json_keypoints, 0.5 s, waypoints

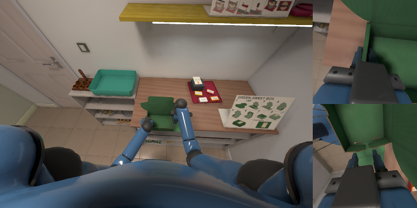R 468 -127 961, -1 1 -100, 100 -5 -1, 45. L 488 110 886, 61 12 -79, -2 -99 -17, 21. Base. Camera 96 4 1735, 55 3 -83, 5 -100 0
{"right": {"points": [468.8, -129.2, 1081.1, 434.8, -125.9, 961.5, 500.2, -129.0, 960.8]}, "left": {"points": [415.4, 94.8, 980.7, 487.8, 89.6, 882.9, 488.5, 129.7, 889.8]}, "base": [0.0, 0.0, 0.000]}

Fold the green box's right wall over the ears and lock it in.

{"right": {"points": [449.8, -215.5, 1064.9, 410.0, -184.6, 951.2, 470.6, -207.8, 942.6]}, "left": {"points": [415.8, 93.8, 968.6, 490.0, 92.1, 872.4, 490.0, 130.8, 879.7]}, "base": [0.1, 0.3, 0.000]}
